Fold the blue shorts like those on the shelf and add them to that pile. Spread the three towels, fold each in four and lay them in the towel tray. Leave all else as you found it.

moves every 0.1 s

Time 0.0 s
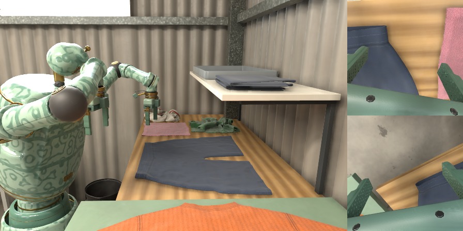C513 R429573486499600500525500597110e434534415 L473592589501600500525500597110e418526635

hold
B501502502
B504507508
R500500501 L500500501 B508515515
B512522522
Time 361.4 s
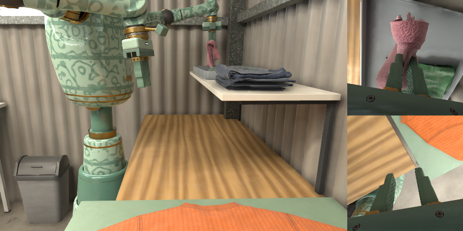C513 R481526440513599496473500404032e410467406 L561489676505600500600495502009e489451661

hold
hold
hold
hold
L489497500
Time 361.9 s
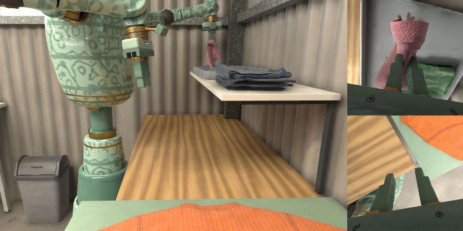C513 R481526440513599496473500404032e410467406 L561489676505600500600495502009e489451661

L480495500500500501500
L476493501
L476493501500500502500
L477494500
L477495500
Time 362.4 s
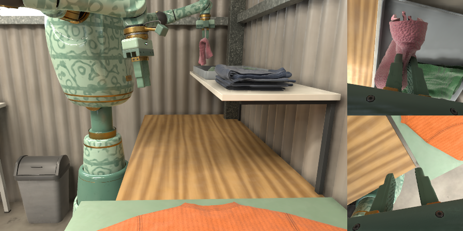C513 R481526440513599496473500404032e410467406 L550486676504600501600496502009e478453669

L475497500
L473499500499500502500
L473500500
L473501500500500502500
L473501500
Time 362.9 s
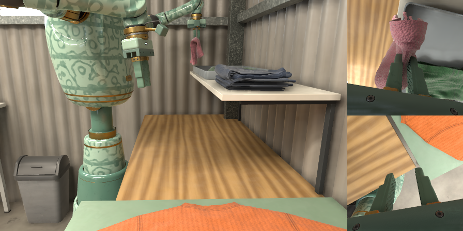C513 R481526440513599496473500404032e410467406 L537485676503600500600497502009e466457675

L474502500500500502500
L476506500
L478512500
L479514500
L481515500
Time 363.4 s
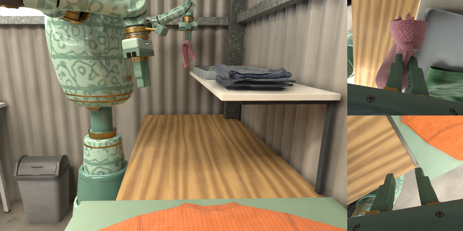C513 R481526440513599496473500404032e410467406 L523490675502600500600498502009e455463679

L489516500499500500500
L496517500499500499500
L500517500500500498500
L502517499500500497500
L509514500500500496500
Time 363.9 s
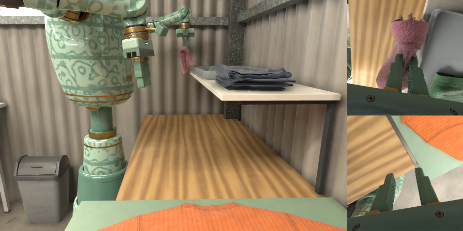C513 R481526440513599496473500404032e410467406 L520499675505600500600495502009e448467679

L518510500500500495500
L522508500500500495500
L523508500500500494500
L523507500500499493500
L522506500500499493500
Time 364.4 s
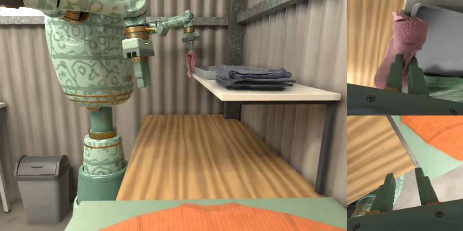C513 R481526440513599496473500404032e410467406 L532505676515599500599485502009e453466679

L522507500500500493500
L523507500500500493500
L523506500500500493500
L522506500500500493500
L521507500500499493500
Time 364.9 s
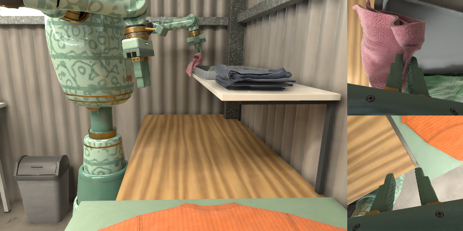C513 R481526440513599496473500404032e410467406 L544509676526597500597474501009e458464678

L521508500500499493500
L521509500500500493500
L521508500500500493500
L520508500500500493500
L520509500500500493500
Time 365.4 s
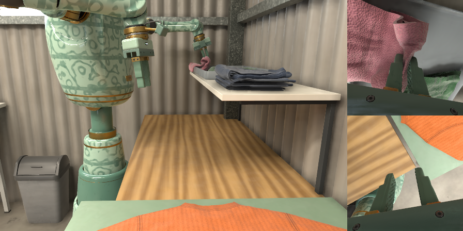C513 R481526440513599496473500404032e410467406 L556514676537593500593463501009e463462677

L522509500500499493500
L524510500500499493500
L525511500500500494500
L525510500500500494500
L524509500500500494500
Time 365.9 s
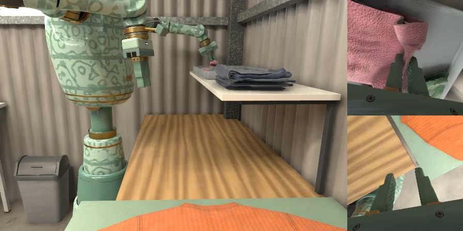C513 R481526440513599496473500404032e410467406 L569520676547588501588453501009e471460673

L523507501500500494500
L522507500500499494500
L522507500500499495500
L525507500500500494500e519500488
L525506501500500493500e519501487
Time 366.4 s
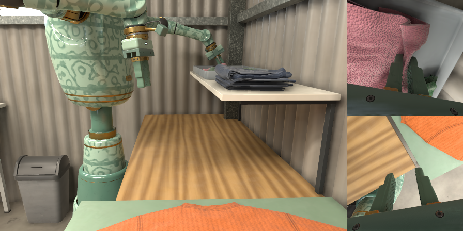C513 R481526440513599496473500404032e410467406 L581524677554584501584446502009e482460667

L516503501
L505501500500500498500
hold
L499499500500500499500
hold
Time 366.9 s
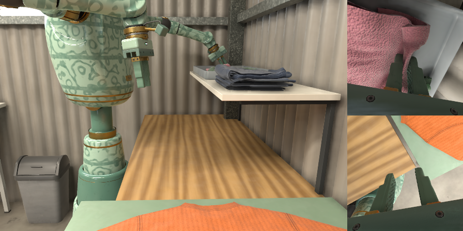C513 R481526440513599496473500404032e410466406 L586525677558581501581442501009e485461665

hold
L494489500500500502500
L488478500500500503500
L485474500500500504500
L485474500500500505500
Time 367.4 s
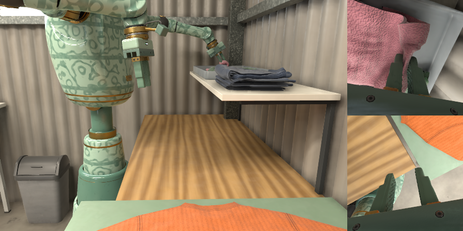C513 R481526440513599496473500404032e410466406 L583519677556583501583444502009e481458668

L485476499500500505500
L485478499500500505500
L485479500500501505500
L485479500500501505500
L485479500500500505500
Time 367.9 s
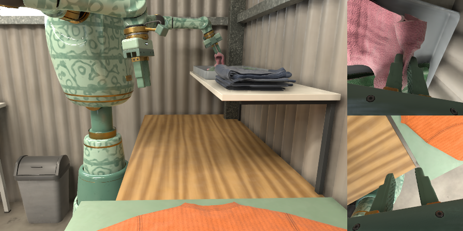C513 R481526440513599496473500404032e410466406 L574505676548588501588452501009e475456671

L484480500500500505500
L484480499499499505500
L483481499498497505500
L483481499498497505500
L483481499499497506500
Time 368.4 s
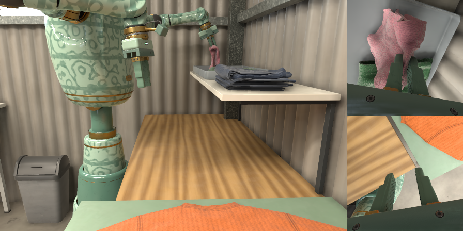C513 R481526440513599496473500404032e410466406 L566496676541591501591459505009e471456673

L483481499499497506500
L483482499498495505500
L486488500496490503500
L489495499494486502500
L491498499494483501500
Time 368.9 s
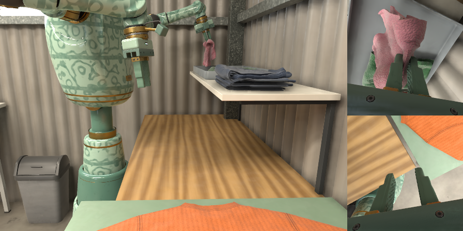C513 R481526440513599496473500404032e410466406 L557487676534594501592466521009e468456674

L491497499494483500500
L491497500493483500500
L491498500493483501500
L491498499494483501500
L491497499494482500500
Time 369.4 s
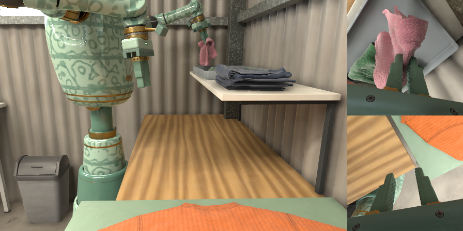C513 R481526440513599496473500404032e410466406 L552486675534594501579471553009e465458676

L490497500493482500500
L490498499493483500500
L491499499494484501500
L492499500494484501500
L493499500494484500500
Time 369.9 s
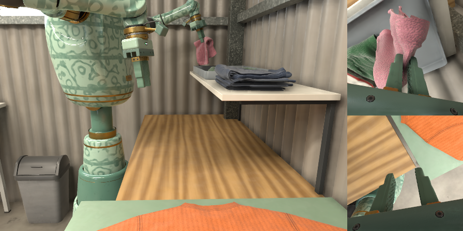C513 R481526440513599496473500404032e410466406 L547485675534594501558479579009e461460677

L493500500494484500500e495506501
L492500500494483500500e496507501
Re500502501 L493499500494485501500e496506501
L495499500496491501500
hold
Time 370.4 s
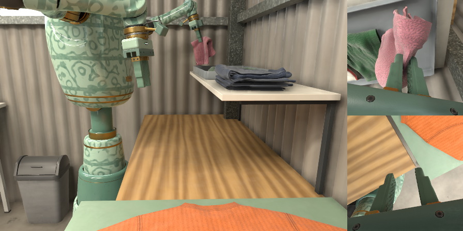C513 R481526440513599496473500404032e410467406 L544485675534594500535487593009e459463678

L500500500500499500500
hold
hold
L496500500497493500500
L493500500495486500500
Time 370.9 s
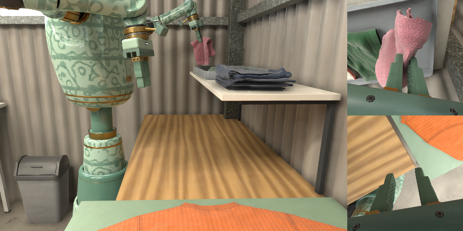C513 R481526440513599496473500404032e410467406 L543485675534594500531489595009e458463678

L492499500494484500500
L492499500494484500500
L492500500494483500500
L492500500494483501500
L493500500494484501500
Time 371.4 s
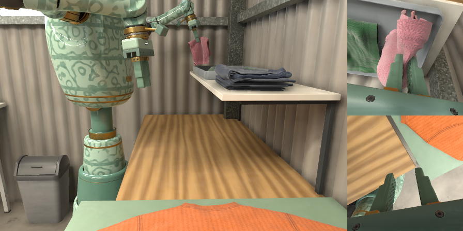C513 R481526440513599496473500404032e410467406 L540485675534594501503498600009e455465678

L493500500495484501500
L493500500495484502500e498505499
L493500500495484502500
L494499500495484502500
L493500500494483502500
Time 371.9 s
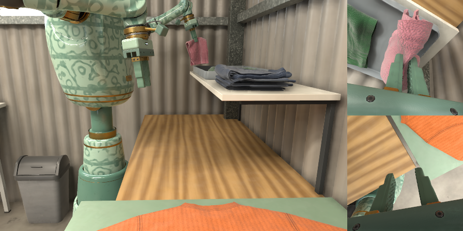C513 R481526440513599496473500404032e410467406 L535485675531595501470509595009e454467679

L493500500494483501500
L493500500495484501500
L493500500495484502500
L493500500495484502500
L493500500495484502500
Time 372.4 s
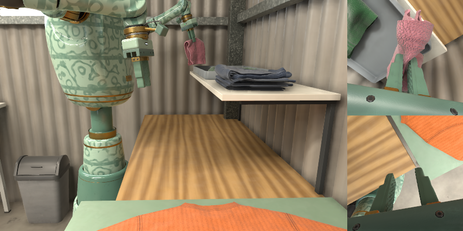C513 R481526440513599496473500404032e410467406 L532485675529596501444516582009e452467679

L493500500494483502500
L493501500495483502500
L493502500496484502500
L493502500496484503500e498502500
L493503500496483503500e499503500
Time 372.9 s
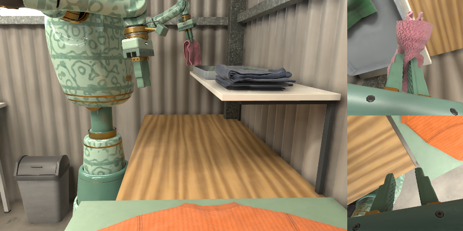C513 R481526440513599496473500404032e410467406 L528486675525597501420520556009e450467679

L493503500496483503500
L493502500497484503500
L493502501497484503500
L493502501496483503500
L493503500496483503500
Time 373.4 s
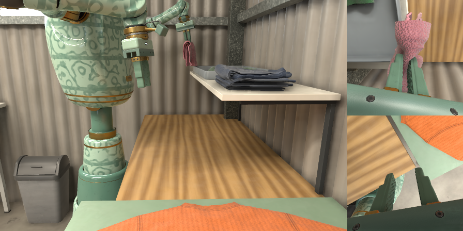C513 R481526440513599496473500404032e410467406 L525488675520598501407519530009e449467679

L493504500496484503500
L493511500497487504500
L494518500498489505500e496503500
L494522500499490506500e497504500
L495520500499491505500e498502500
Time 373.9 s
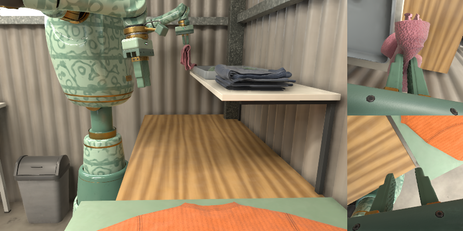C513 R481526440513599496473500404032e410467406 L521496675511599500401511503009e447467680

L497512500499495503500e499502500
L498504499
hold
hold
hold
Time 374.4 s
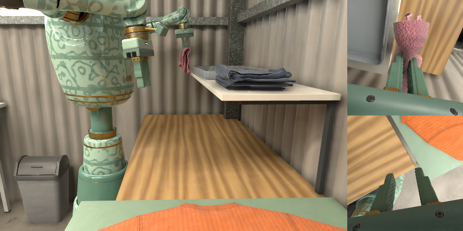C513 R481526440513599496473500404032e410467406 L520499675509600500400509498009e446468680

hold
hold
hold
hold
hold
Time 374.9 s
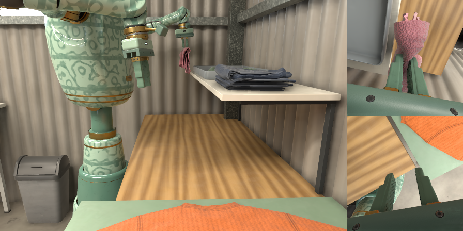C513 R481526440513599496473500404032e410467406 L520499675509600500400509499009e446468680

L510504501500499499500
L519509502500499497500
L523510503501499497500
L523510503500500496500
L522509501500500495500
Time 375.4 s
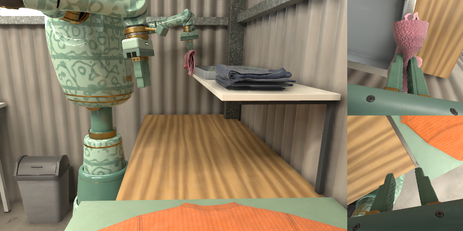C513 R481526440513599496473500404032e410467406 L529503676513599500401513498009e452466679

L522507500500499494500
L522507500500499493500
L523508500500500493500
L523508501500500493500
L522507501500499493500
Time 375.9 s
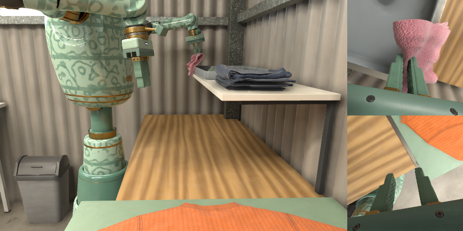C513 R481526440513599496473500404032e410467406 L542508676523597500403523498009e457464678

L521507500500499493500
L521508500500500493500
L521509500500500493500
L521509500500500492500
L520509500500499492500
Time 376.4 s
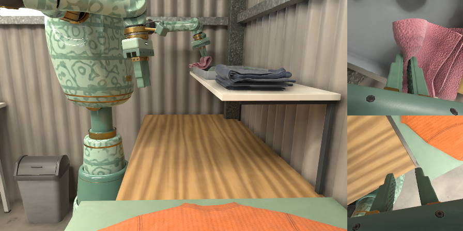C513 R481526440513599496473500404032e410467406 L554513677535594500406535498009e462462677

L520509500500499493500
L522509501500500494500
L524510501500500494500
L525510500500500493500
L525510500500500493500e516495494
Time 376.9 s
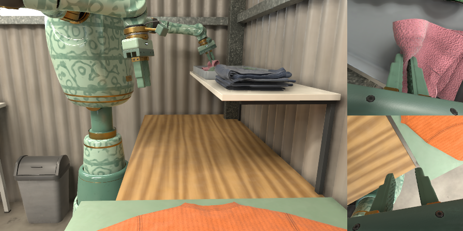C513 R481526440513599496473500404032e410467406 L565518677544590500410544498009e469461674

L524509500500500494500e518495493
L523507500500499494500e518497492
L522507501501499495500e517499492
L522507501501500495500e517499490
L519505500500500495500
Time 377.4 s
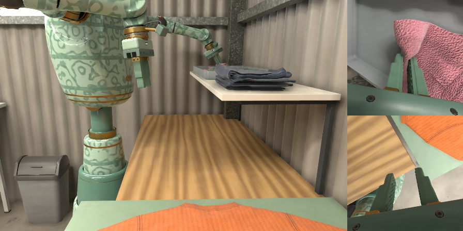C513 R481526440513599496473500404032e410467406 L578523677552585501415552498009e480459669

L516503500500500496500
L515503500500500496500
L514502501500500496500
L509501500500500497500
L503501500
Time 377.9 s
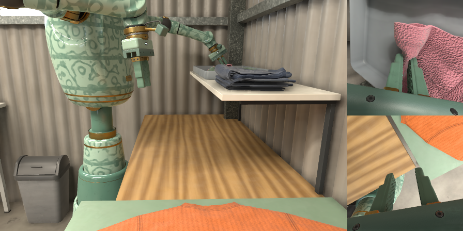C513 R481526440513599496473500404032e410467406 L587525677558581501419558499009e486460665

hold
hold
L499502500500500499500
L500503500500500498511
L502501501500500497500
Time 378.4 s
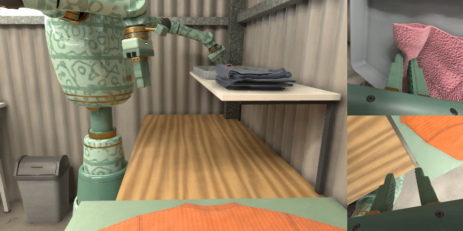C513 R481526440513599496473500404032e410467406 L587525677559581501419559499009e485461665

L503499500500500497515
L505497500500500498500
L506497500500500498515
L507497500500500498500
L507498500500500497500
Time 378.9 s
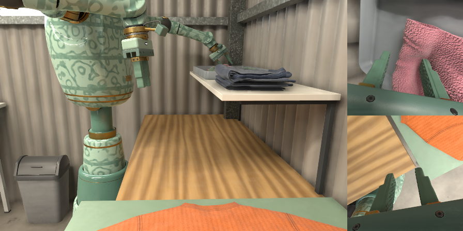C513 R481526440513599496473500404032e410467406 L589523677563578501422563499048e486461665

L511498500500500493500
L514497501500500490500
L512495501500500491500
L509491500500500493500
L503486500500500495500
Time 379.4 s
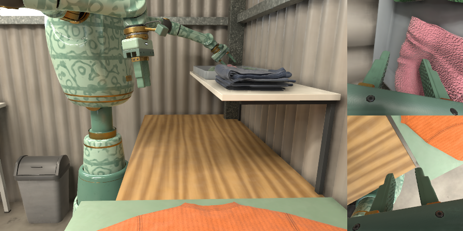C513 R481526440513599496473500404032e410467406 L595521677572569501431572499048e486462664

L496482499500500498503
L492480498
L491480498
L487481498500500502500
L483483498500500504500
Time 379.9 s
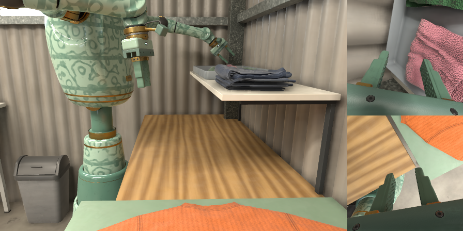C513 R481526440513599496473500404032e410467406 L591510677573568502432573499051e479459669

L480484498500500504500
L480484497500501504503
L480485497500501505500
L480485497500500505500
L480484497499500505500
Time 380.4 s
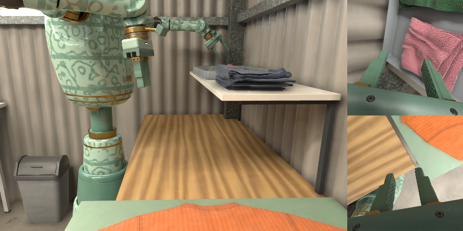C513 R481526440513599496473500404032e410467406 L580502675568574502426568499054e470459674

L481485497499500505500
L489491498
hold
L500500500
hold
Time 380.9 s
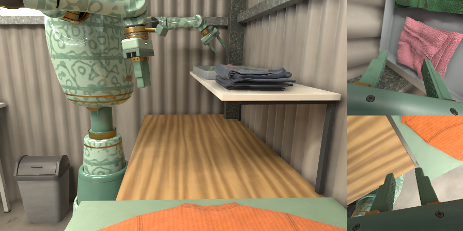C513 R481526440513599496473500404032e410467406 L575498674564576501424565498054e467460675

L500501501501500500490
L504508506503498501500
L509517512504496501488
L511521515505496501500
L511521516506495501488
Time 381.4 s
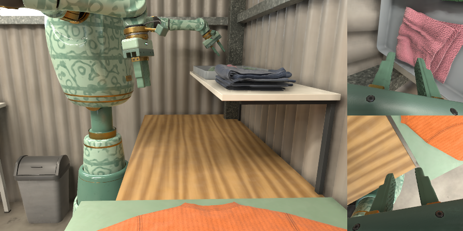C513 R481526440513599496473500404032e410467406 L578504679563577508423563499032e471459673

Re501500500 L511520516506495500500e515495492
L510520515506495500490e517496492
L509518513506496501500
L508520511504497501490
L508519511504497501500
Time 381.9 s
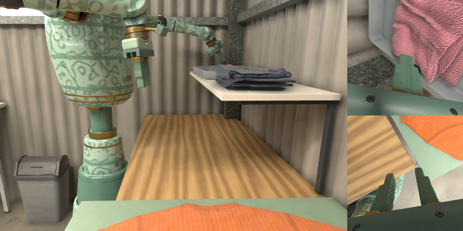C513 R481526440513599496473500404032e410467406 L584515687561577521422562499000e480458669

L508519510504497501500
L505517506e510508492
L502515503500499500500
L500514502
L500512500
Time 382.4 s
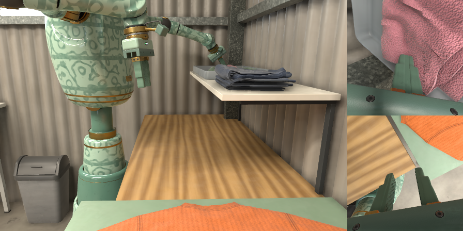C513 R481526440513599496473500404032e410467406 L586524690559577525421561498000e485461665

L500508497
L500503494
L500501492
L500501492
L500501494
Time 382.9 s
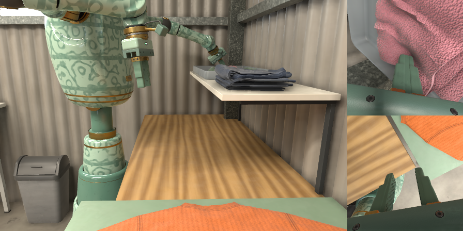C513 R481526440513599496473500404032e410467406 L587526687560576525421562498000e485461665

hold
hold
hold
hold
L498488498499501500515
L495476496497503500523
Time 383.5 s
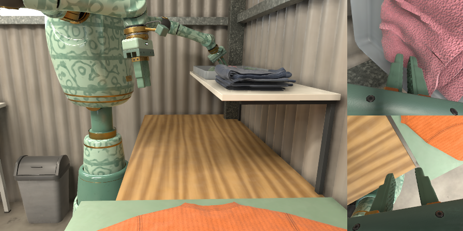C513 R481526440513599496473500404032e410467406 L586523686560576524421562499022e484461666

L490472490496503501500
L485473483496503502509
L483474479495504502500
L484475479495504501508
L484476479496503501500
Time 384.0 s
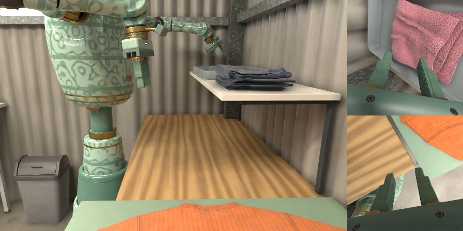C513 R481526440513599496473500404032e410467406 L578509676559579514420560499040e474459672

L483476478496503502505
L480479475496503503500
L477483471496503503505
L475484469496502503500
L475484469497502504505
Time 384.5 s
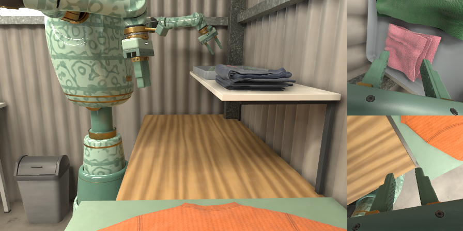C513 R481526440513599496473500404032e410467406 L568499663557582506418557498050e466460675

L475485470497503504500
L477486472497502503500
L486491482498501502500
hold
L499500499
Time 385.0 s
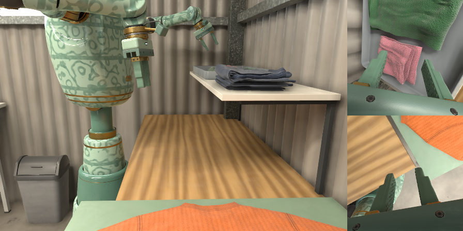C513 R481526440513599496473500404032e410467406 L559494652553585501415553499055e463461676

hold
L499500499500501501500
L498501493503507502500
L497502487507513503503
L497502484508516503500
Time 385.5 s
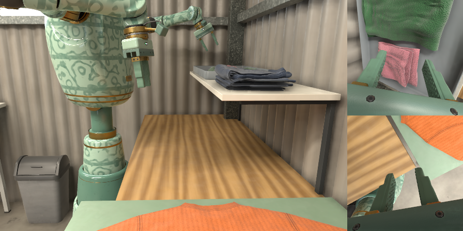C513 R481526440513599496473500404032e410467406 L558495648550586500414550513058e464460676

L497501484508516503500
L496502484508516503500
L496502484509516504500
L496502485509516504500
L497502484508516503503
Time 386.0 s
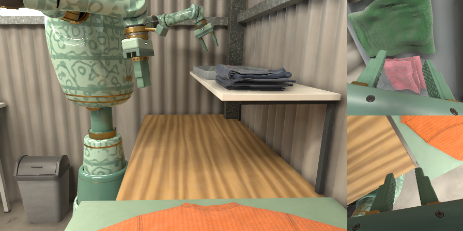C513 R481526440513599496473500404032e410467406 L557496639544590500421539547058e469458674

L497502484508516503500e509493495
L496501485508516504500e509491494
L497502487507516503500
L498503488506515502504
L499503489505515503500
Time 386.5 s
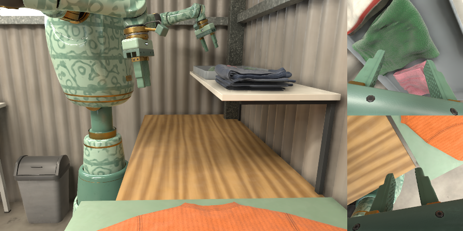C513 R481526440513599496473500404032e410467406 L556497631539592500437527573062e474455672

L499503489505515503500
L499503489505515502500
L499502489505515502500
L499502488505515502500
L499503489505515502503
